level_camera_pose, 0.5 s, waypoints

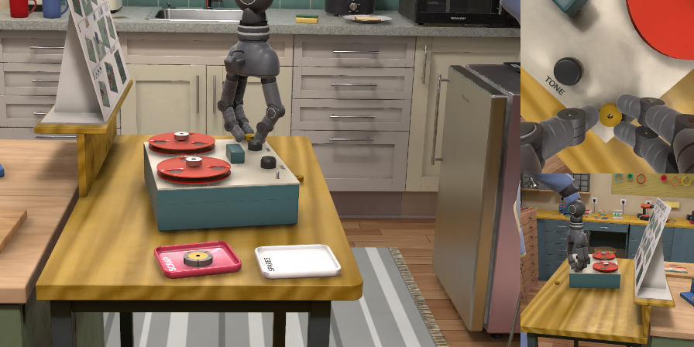R -8 410 1638, 0 100 0, -81 0 59, 16, tips 0 -20 177, 15 19 178, -15 18 178. Base. Camera 512, 1 29 96, 100 -2 0
R498602659500600500419500559016t500500500i500500500m500500500 B500500500

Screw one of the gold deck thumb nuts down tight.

R497603659500600500481500598000t500510496i500494498m500492498
